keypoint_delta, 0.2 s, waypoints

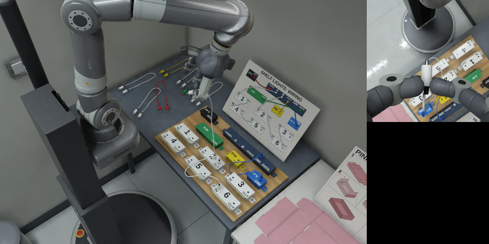R 36 791 797, -36 93 -2, 0 2 100, 6, tips 0 -17 159, 30 95 177, 0 12 161, -30 96 176. Base. Camera 2187, 0 76 64, 100 0 0

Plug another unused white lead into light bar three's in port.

R493511451512505506515506495t500516489i500500500m500475483r500500500 B500500500
